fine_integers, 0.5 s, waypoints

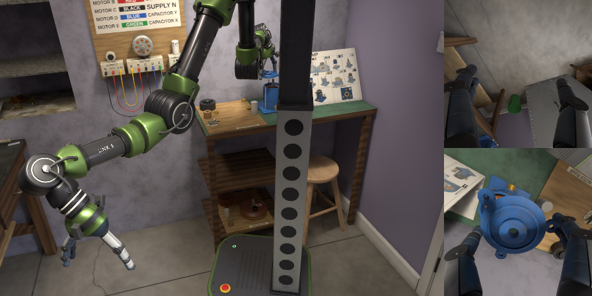R 30 -626 212, 0 1 -100, 57 82 1, 117, tips 0 -68 146, 12 64 148, -12 68 146. L 298 723 209, 0 0 -100, -100 0 0, 126, tips 0 75 145, 12 -74 147, -12 -74 147. Base. Camera -110 1235 806, 19 -85 -49, -98 -19 -5
2985,-62585,21178,9377,29964,140,11721,0,-6802,14621,1152,6414,14764,-1151,6844,14628,29757,72318,20888,22202,-22187,5,12610,0,7518,14543,1152,-7410,14652,-1151,-7410,14652,0,0,0

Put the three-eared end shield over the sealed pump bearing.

493,-65576,19975,9545,29916,83,10319,0,-5081,15000,1151,5324,14989,-1151,4846,15026,29758,72316,20894,22211,-22199,2,12610,0,7519,14542,1152,-7410,14652,-1151,-7410,14652,23,23,8
